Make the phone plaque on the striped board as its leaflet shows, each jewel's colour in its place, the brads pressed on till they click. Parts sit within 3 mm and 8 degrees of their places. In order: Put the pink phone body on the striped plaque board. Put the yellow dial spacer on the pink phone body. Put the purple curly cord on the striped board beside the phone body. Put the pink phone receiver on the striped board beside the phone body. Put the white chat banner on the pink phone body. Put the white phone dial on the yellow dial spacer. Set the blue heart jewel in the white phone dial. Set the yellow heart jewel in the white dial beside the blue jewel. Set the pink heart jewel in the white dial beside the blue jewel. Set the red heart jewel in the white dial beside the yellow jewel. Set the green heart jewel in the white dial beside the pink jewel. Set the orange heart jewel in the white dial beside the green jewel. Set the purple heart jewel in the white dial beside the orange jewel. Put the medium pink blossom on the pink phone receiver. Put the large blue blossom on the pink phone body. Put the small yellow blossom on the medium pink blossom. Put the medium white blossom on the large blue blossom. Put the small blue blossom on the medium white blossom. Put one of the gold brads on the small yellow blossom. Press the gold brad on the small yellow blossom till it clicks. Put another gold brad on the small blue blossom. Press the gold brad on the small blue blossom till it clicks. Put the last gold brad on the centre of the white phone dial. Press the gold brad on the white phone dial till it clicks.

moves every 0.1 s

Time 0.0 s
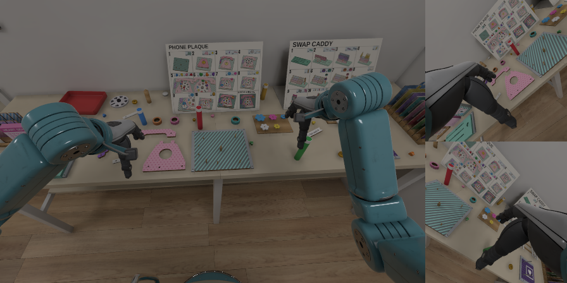C551 R559601343500600500499500600096t515488623i521606624m504606625e583599270 L449600321500600500502500400096t515512623i521394624m504394625e394586263 E500551

hold
R504500497500498500500 L496500500500503500500
R511500492500494500500 L491501501500508500500
R519500486500490500500 L483501501500513500500
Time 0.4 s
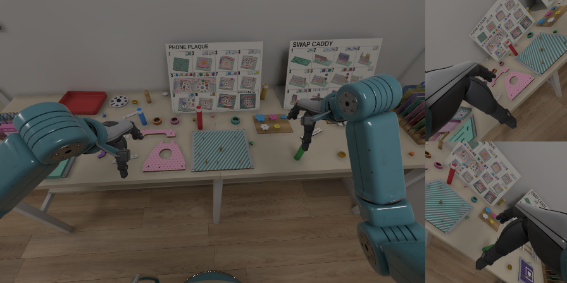C551 R562601341500600500493500600096t515488623i521606624m504606625e585599268 L447600321500600500494500400096t515512623i521394624m504394625e391585261 E500551

R526501482500486500500 L476501500500518500500
R532501477500482500500 L468502497500522500500
R537501473500479500500 L461502494500524500500
R540501471500478500500 L457501491500524499500
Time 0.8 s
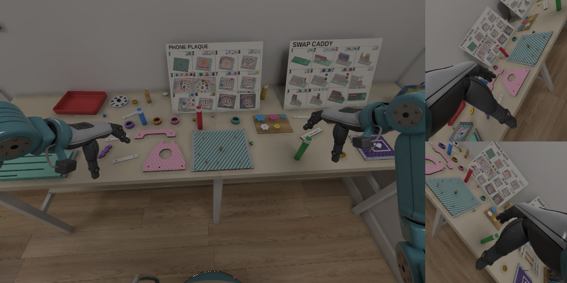C551 R576601331500600501466500594096t515488623i521606624m504606625e597599258 L432601319499600500462500408096t515512623i521394624m504394625e376573248 E500551

R541500472499478500500 L455500488500524499500
R536500475499481500500e521493479 L460500488500521500500
R527501481499485500500e517492483 L469499491500516500500e487457480
R522502485499487500500e520488483 L475500492500512500500e496485485
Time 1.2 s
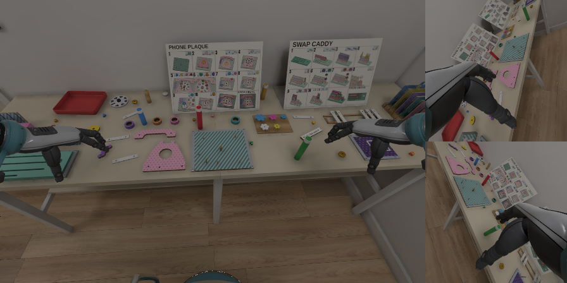C551 R590601322500600500442500582096t515488623i521606624m504606625e607596248 L416601314500600500438500422096t515512623i521394624m504394625e366551234 E500551

R521500485499488500500e520486484 L476501491500511500500
R526500481500486500500 L468501486499514500500
R534501475500481500500e522482479 L457500482499518500500
R539502472499478500500e527475477 L452501478500519500500
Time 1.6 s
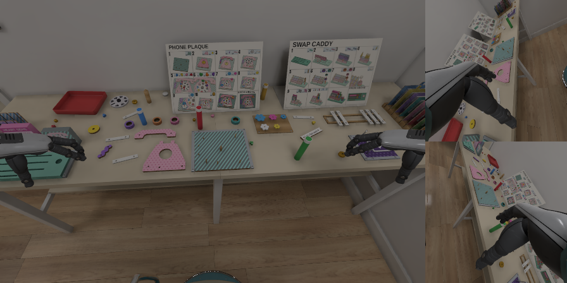C551 R603601312500600500424500565096t515488623i521606624m504606625e616589240 L401601308501600501422501437096t515512623i521394624m504394625e368558226 E500551

R541501471499478500500e526471479 L451501476500519501500
R538500474500479500500e522471482 L454502476499518501500
R533500477500481499500e520470485 L458502478499516501500
R527501481499485499500e516473488 L466501482499513501500
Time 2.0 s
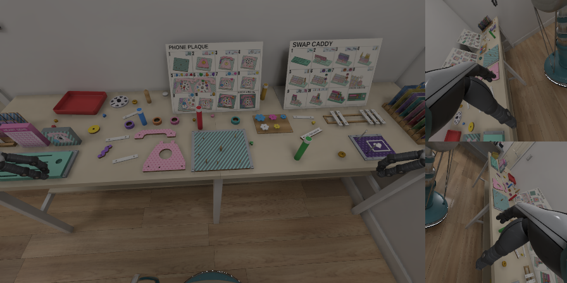C551 R618602302500600500409499540096t515488623i521606624m504606625e625577232 L383602298501600502409502458096t515512623i521394624m504394625e369563222 E500551

R521501485499489499500e512478491 L475501487498509501500
R512501492500494500500e508486495 L485501492498505501500
R504500497 L493501497499502501500
hold
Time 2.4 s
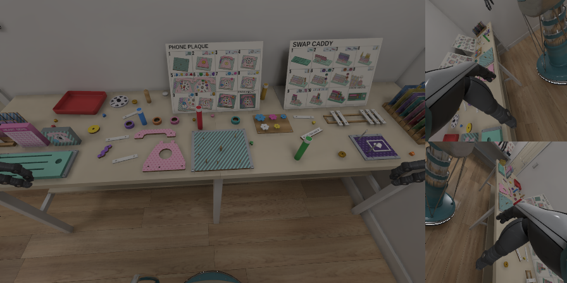C551 R622601299499600501406499533096t515488623i521606624m504606625e629571229 L377601295501600500407501464096t515512623i521394624m504394625e369562222 E500551

R500500500 L500500500
hold
E500507
E501520
E501529
